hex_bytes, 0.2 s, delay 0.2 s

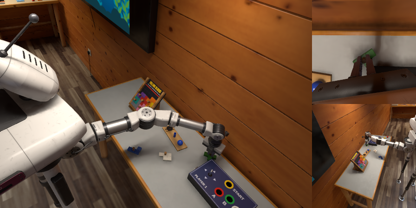R 391 972 704, 12 98 13, 74 -1 -67, 12. Base. Camera 1006, 5 66 75, 100 -8 0

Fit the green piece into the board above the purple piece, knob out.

82564E6D77E988973EFEE800800800
